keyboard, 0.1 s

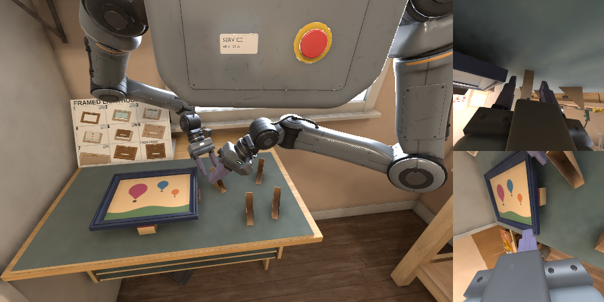R -48 441 513, -70 72 -4, 70 69 16, 0. L -72 540 675, 39 72 -57, 82 0 57, 50. Base. Camera 598, -1 55 83, 100 2 0

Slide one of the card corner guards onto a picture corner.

L> d4 f7 s6 x19
